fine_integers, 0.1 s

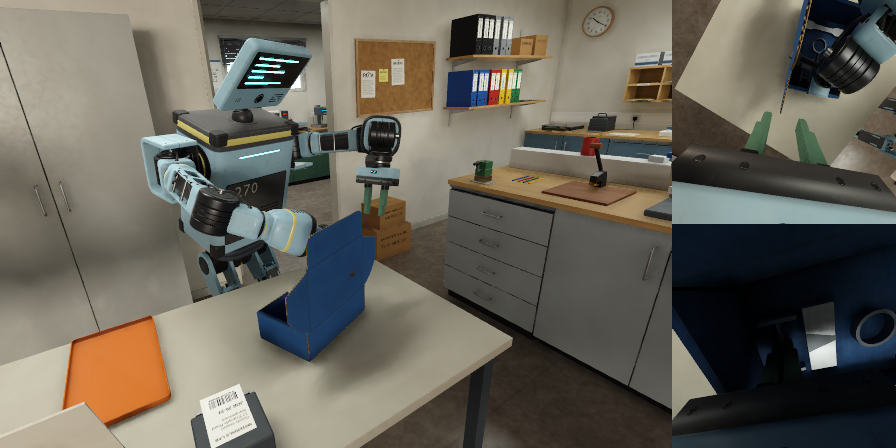R 483 -79 20, 0 0 -100, 6 -100 0, 3. L 564 34 293, 2 -24 -97, -100 -6 -1, 35. Base. Camera 1082 -746 607, -61 71 -35, 77 63 -5
48291,-7869,2036,31355,972,74,313,56439,3368,29292,21627,-20370,2728,3472,0,0,0

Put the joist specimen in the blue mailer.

48219,-7907,1821,31350,983,83,1813,56429,3366,29294,21625,-20369,2730,3472,2,-10,-1
